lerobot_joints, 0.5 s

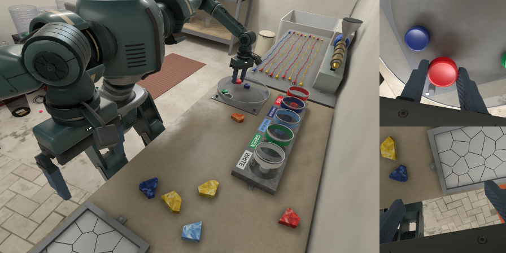R joints 108 88 -84 126 -75 109 -141, 305 -373 256, 0 0 -100, 1 -100 0, 110. L joints 71 106 -95 114 85 -67 -21, 261 513 40, 0 0 -100, -49 -87 0, 39. Torso joints 394. Base. Camera 571 -520 585, -37 68 -64, 85 53 7
{"right_j1.pos": 108.2, "right_j2.pos": 88.4, "right_j3.pos": -83.7, "right_j4.pos": 125.5, "right_j5.pos": -74.8, "right_j6.pos": 109.4, "right_j7.pos": -140.7, "right_grip.pos": 100, "left_j1.pos": 71.4, "left_j2.pos": 106.0, "left_j3.pos": -95.3, "left_j4.pos": 113.5, "left_j5.pos": 85.3, "left_j6.pos": -66.9, "left_j7.pos": -21.2, "left_grip.pos": 35, "t1.pos": 393.9, "forward.pos": 0.0, "left.pos": 0.0, "turn_left.pos": 0.0}

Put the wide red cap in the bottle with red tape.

{"right_j1.pos": 108.2, "right_j2.pos": 88.3, "right_j3.pos": -83.8, "right_j4.pos": 125.4, "right_j5.pos": -74.8, "right_j6.pos": 109.4, "right_j7.pos": -140.7, "right_grip.pos": 100, "left_j1.pos": 74.0, "left_j2.pos": 102.5, "left_j3.pos": -86.0, "left_j4.pos": 110.9, "left_j5.pos": 89.4, "left_j6.pos": -78.4, "left_j7.pos": -22.7, "left_grip.pos": 32, "t1.pos": 393.9, "forward.pos": 0.1, "left.pos": -0.2, "turn_left.pos": 0.0}
